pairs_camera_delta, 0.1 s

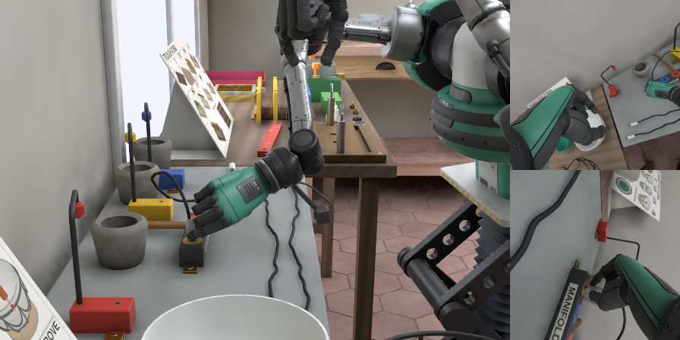R -95 99 1131, -75 45 49, -41 27 -87, 0, tips 11 38 123, 17 59 126, 7 45 63, -10 43 56, -22 42 51. L 69 -144 857, 0 95 30, 99 -4 11, 15, tips 15 -26 125, 15 -68 125, 6 -44 75, -10 -40 66, -21 -39 59. Base. Camera 1343, -1 -95 -30

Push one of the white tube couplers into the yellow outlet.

R: position x=-2 y=-1 z=+1 rotation rx=+0.0 ry=+0.0 rz=+0.2 grip=+1 thumb thumb_x=+2 thumb_y=-2 thumb_z=+1 index index_x=-1 index_y=+1 index_z=+0 middle middle_x=+0 middle_y=+0 middle_z=+0 ring ring_x=+0 ring_y=+0 ring_z=-1 little little_x=+1 little_y=+0 little_z=+1 | L: position x=-2 y=+0 z=+0 rotation rx=+0.0 ry=+0.0 rz=-0.1 grip=-1 thumb thumb_x=-1 thumb_y=+0 thumb_z=+0 index index_x=+0 index_y=+0 index_z=+0 middle middle_x=+0 middle_y=+0 middle_z=+0 ring ring_x=+0 ring_y=+0 ring_z=+0 little little_x=+0 little_y=+0 little_z=+0 | base forward=+0 left=+0 turn_left=+0.0
